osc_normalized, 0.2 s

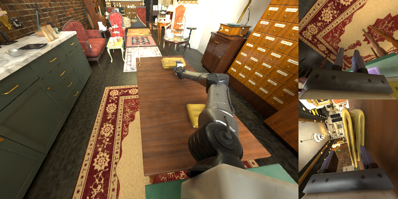R 174 -1020 68, 26 -96 -9, -2 9 -100, 62. L 373 161 133, 0 0 -100, -36 -93 0, 25. Base. Head -74 45. Camera 182 -78 513, 20 -68 -71, -96 -28 0

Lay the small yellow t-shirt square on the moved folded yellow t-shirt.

[-0.013, -0.009, 0.000, -0.001, 0.002, 0.009, -0.32, 0.000, 0.000, 0.000, 0.000, 0.000, 0.000, 0.46, 0.000, 0.000, 0.000, 0.000, 0.000]
